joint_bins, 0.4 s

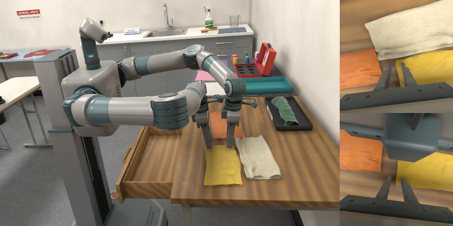R joints 101 29 -103 117 -94 77 -92, 557 -85 842, 17 4 -98, 0 -100 -4, 36. L joints 101 -1 -107 67 111 -83 -115, 643 -81 843, -9 4 -100, 0 -100 -4, 36. Torso joints 573. Base. Camera 590 -1159 1497, -16 89 -42, 99 14 -9

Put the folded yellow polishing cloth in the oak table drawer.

134 129 133 128 136 133 125 71 132 127 133 126 130 121 127 71 128 128 128 128
